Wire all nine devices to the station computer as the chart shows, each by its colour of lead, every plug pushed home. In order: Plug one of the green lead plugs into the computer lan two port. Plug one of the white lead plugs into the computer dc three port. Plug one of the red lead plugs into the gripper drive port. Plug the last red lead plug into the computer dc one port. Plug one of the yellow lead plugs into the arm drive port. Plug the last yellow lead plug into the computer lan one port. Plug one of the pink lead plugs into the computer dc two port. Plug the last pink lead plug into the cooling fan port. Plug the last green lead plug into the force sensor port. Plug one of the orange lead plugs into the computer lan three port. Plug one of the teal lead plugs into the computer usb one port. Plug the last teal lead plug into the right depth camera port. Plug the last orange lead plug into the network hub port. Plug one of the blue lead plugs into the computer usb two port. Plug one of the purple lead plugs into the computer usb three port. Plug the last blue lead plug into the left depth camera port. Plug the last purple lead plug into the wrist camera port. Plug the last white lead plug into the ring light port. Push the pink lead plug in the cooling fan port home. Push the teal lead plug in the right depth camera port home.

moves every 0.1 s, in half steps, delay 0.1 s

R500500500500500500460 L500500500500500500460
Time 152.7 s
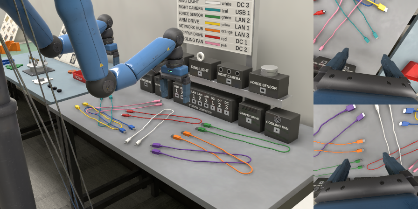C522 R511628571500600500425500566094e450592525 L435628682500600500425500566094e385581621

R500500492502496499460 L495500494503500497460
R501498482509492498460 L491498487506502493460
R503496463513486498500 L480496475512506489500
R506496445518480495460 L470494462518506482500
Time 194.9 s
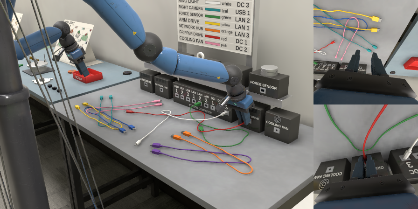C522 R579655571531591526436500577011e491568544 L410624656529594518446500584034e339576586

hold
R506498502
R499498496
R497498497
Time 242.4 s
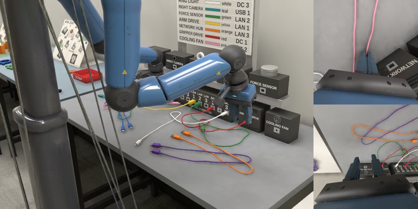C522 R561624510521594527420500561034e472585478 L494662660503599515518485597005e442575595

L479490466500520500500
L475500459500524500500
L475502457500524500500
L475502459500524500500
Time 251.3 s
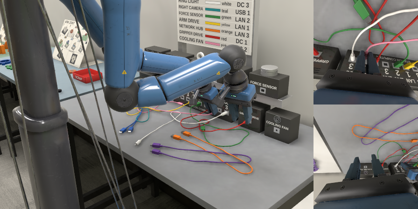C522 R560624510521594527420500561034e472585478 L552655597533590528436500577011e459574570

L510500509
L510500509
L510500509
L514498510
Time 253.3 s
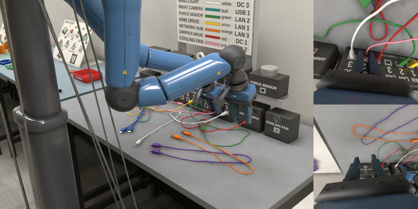C522 R561624510521594527420500561034e472585478 L555655601533590527436500577016e463570572

L495490494
L487474488501500498500
L465462483
L440456484501502502500
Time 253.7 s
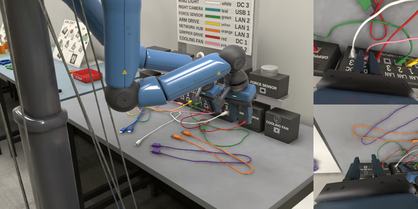C522 R561624510521594527420500561034e472585478 L553651599533590527436500577016e456575570

L420464503501504511500
L406484528502506515500
L400500547501506519500
L399510559500506521500
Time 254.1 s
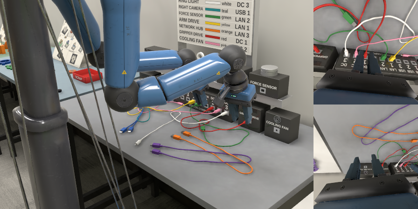C522 R560624510521594527420500561034e472585478 L534645601527592527439495579016e439582569

L401514560498506520500
L397514557496504522500
L395510552494504521500
L394510548492504520500
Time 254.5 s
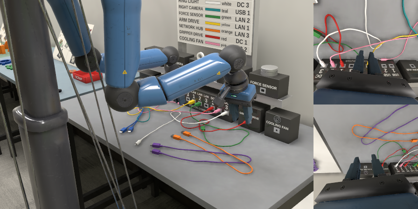C522 R561624510521594527420500561034e472585478 L512648614514596524444488582016e429584570

L392510547490504520500
L393508545488504519500
L392508541485504521500
L390508538482502520500
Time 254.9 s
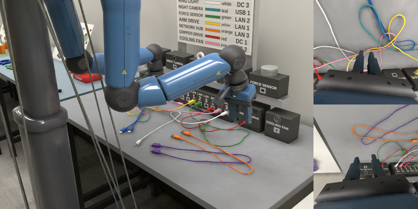C522 R561624510521594527420500561034e472585478 L488650624500599515449488585016e422585570

L393504535481502515500
L400502528480504513500
L418500521480504511500
L441500516485502508500
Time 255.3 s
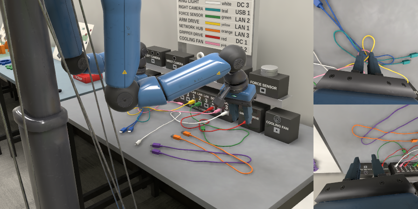C522 R561624510521594527420500561034e472585478 L466650631490600499452496588016e420585571

L466500511491500503500
hold
hold
hold
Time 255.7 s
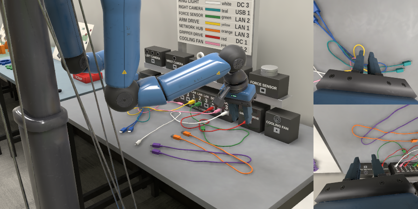C522 R561624510521594527420500561034e472585478 L460650633488599493453500588016e420585572

L500502500
L502516499499490502500
L506534500499478502500
L506548500502478501500
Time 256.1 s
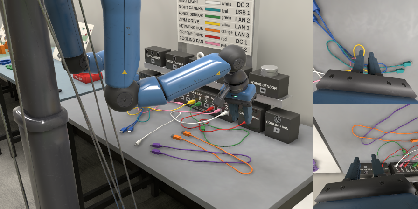C522 R561624510521594527420500561034e472585478 L460653633488599492448500585016e421585574

L504552499502484501500
L502542499500490500500
L500528500
L498514499
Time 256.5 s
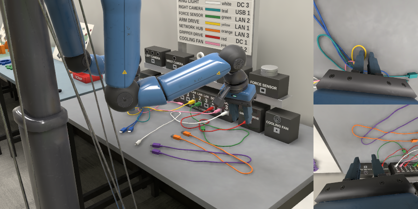C522 R561624510521594527420500561034e472585478 L461663633488599491439499579016e422585576

hold
hold
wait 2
L500498500500500500484
hold
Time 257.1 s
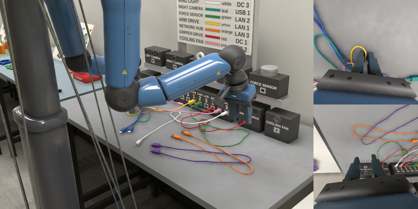C522 R561624510521594527420500561034e472585478 L461664633488599492439499579016e422585575

L500500500
hold
hold
hold
L500490500
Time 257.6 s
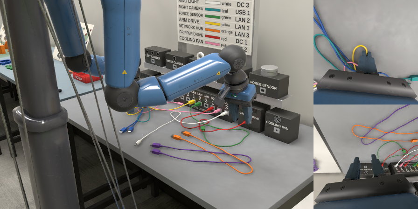C522 R561624510521594527420500561034e472585478 L461664633488599492439499579003e422585575

L500474500
L500462500
L501454498
L502460492500508500500
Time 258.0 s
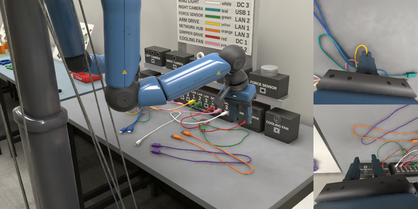C522 R561624510521594527420500561034e472585478 L461658633489599492439499579003e421585574

L510476482500522500500
L514488475500530500500
L515496471500534500500
L516498469500536500500
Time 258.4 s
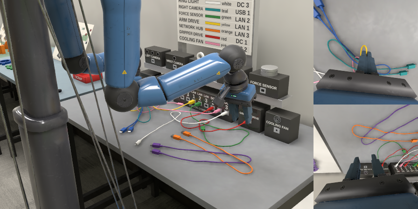C522 R561624510521594527420500561034e472585478 L463653628487599494454499589003e420586571

L516500469498536501500
L515500471498534499500
L515500471500534500500
L516500469500536500500
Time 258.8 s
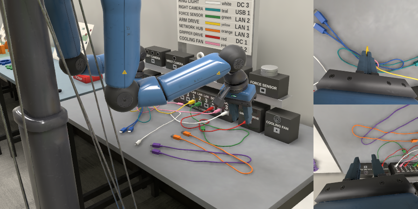C522 R561624510521594527420500561034e472585478 L467653622486599497479500598003e418586568

L517500470498536499500
L514506473498530499500
L510514480500524500500
L506522487500516500500
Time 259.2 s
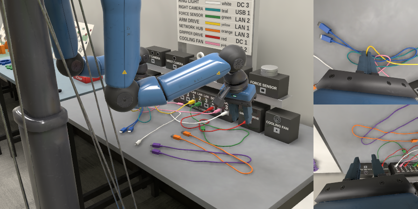C522 R561624510521594527420500561034e472585478 L470654615485599501505500600003e416586566

L504528495
L500530500
L500526500
L500520500
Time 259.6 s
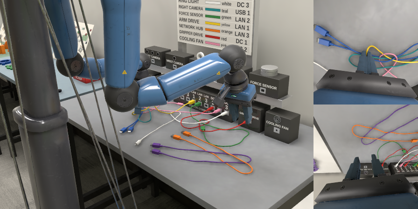C522 R561624510521594527420500561034e472585478 L471660614485599501509500600003e417586566

hold
hold
hold
hold
